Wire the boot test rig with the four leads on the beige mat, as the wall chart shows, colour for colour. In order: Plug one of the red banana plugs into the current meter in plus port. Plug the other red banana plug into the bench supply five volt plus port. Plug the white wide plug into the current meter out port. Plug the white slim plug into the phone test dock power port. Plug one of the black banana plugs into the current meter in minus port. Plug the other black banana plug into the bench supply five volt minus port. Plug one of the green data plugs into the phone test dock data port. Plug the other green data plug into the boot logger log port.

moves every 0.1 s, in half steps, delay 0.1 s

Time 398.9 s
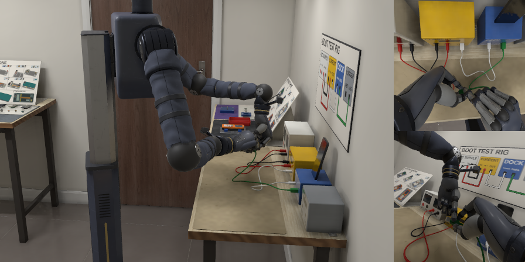C517 R556638633550567555572433517002t515534624i517558626m507544566r490541558l479540553e492604527 L558639638441561448436425484003t515468626i516444626m507455563r490457557l479459552e504591705

Lt500503500i500497500
Lt501503500i500496500
Rt505520492i500478490m500501499r499501499l500501499 Lt501506499i499491499m500500502r500500502l500501502
Lt501503499i499493499m500501505r500502503l500501503
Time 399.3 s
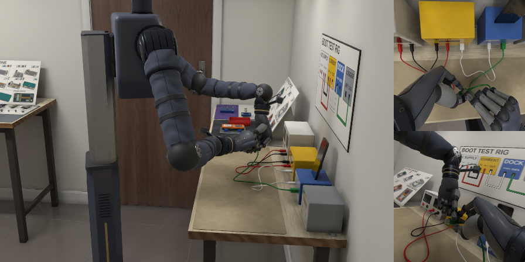C517 R556638633550567555572433517001t514535623i520558626m507544564r490541557l478540552e492604527 L558639638441561448436425484008t515471626i516440626m507455563r490457557l479459552e504591705

Lt500500499m500501504r500501503
Rt506521492i503479491r500501499 Li499499500m500502505r500503504l501502503
Lt500498500m500502504r500502504l501502503
Lm500501504
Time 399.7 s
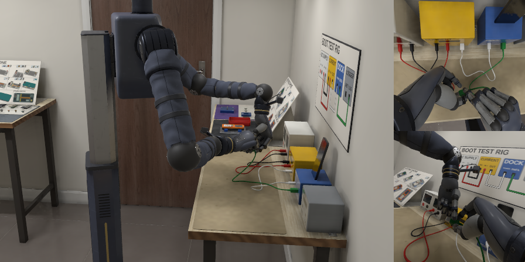C517 R556638633550567555572433517002t516534624i516558625m507545563r490542556l478541551e492604527 L558639638441561448436425484012t515473625i515434625m507457569r490460562l479461556e504591705

Lt500499500r500500502l500500502
Lm499499502r500500502
hold
Lm500499502r500499501l500499501
L500498504r500499501
L503494512l500499501
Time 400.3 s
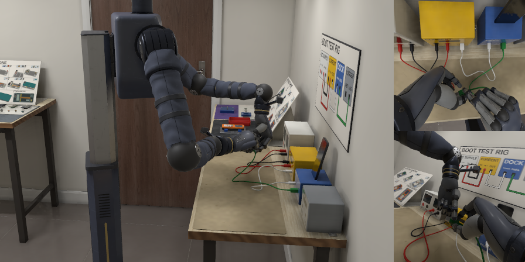C517 R556638633550567555572433517002t517534624i517558625m507545563r490543556l478541551e492604527 L558639638441561448436425484011t515472625i515435626m506457573r490461565l479462558e504591705

L510486523500498500500
L514480535
R501500490498506502500 L516478541
R502502476497516506500 L514480539500500502500
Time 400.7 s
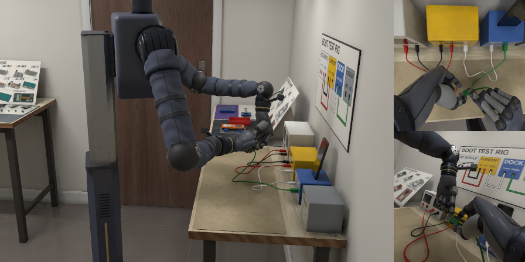C517 R556638633550567555572433517002t517534624i517558625m507545563r490543556l478541551e492604527 L560636642441561447436425484011t515472625i515435626m507457574r490460566l478461559e504589708

R503504453497530510500e479502494 L511484529
R505508431498546516500e469506495 L506490518
R507508413500556522500e462510500 L503494508
R507510407502562524500e460512506 Le503494506
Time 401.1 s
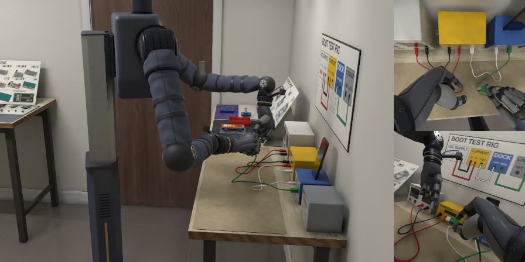C517 R557639623555572542579439502002t517534624i517558625m507545563r490543556l478541551e488605526 L562633649441561447437424484011t515472625i515435626m507457574r490460566l478461559e505587711

R508510405504564524500e463512512
R510512404506564523500e467512515
R510512402510564521500t502522492e472512517
R512512400512564521500e476512519
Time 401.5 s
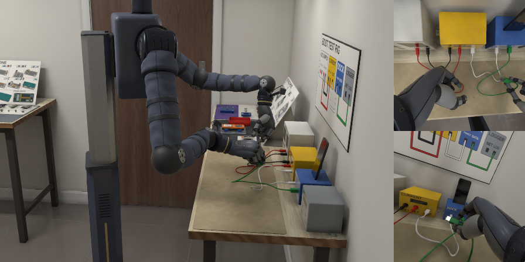C517 R559641602555581520581454463002t517534624i517558625m507545563r490543556l478541551e480607528 L562632649441561447437424483011t515472625i515435626m507457574r490460566l478461559e505586711

R512510400516564518500e480512518 L500500500
R512510400518564516500e484512518
R510510400520564514500e488510517
R510512400521564510500e490510519
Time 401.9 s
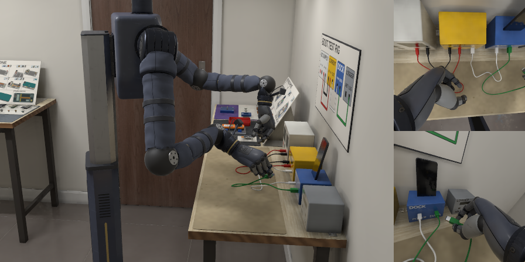C517 R561644581549587506560471425002t517534624i517558625m507545563r490543556l478541551e476609531 L562632649441561447437424484011t515472625i515435626m507457574r490460566l478461559e505586711

R512512398523564506500e494510519
R512512398522564504500e496510519
R513514408520558502500e502508520
R516518422518550500500e508508519
